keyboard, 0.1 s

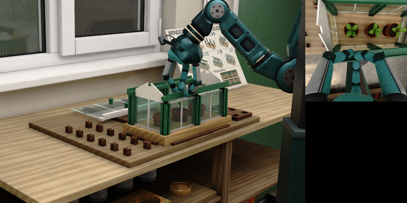R 89 314 1350, -7 97 22, 96 0 29, 11, tips 0 -15 151, 3 2 145, -20 11 151. Base. Camera 1380, 1 25 97, 100 -3 0

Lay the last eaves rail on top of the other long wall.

> f3 x10
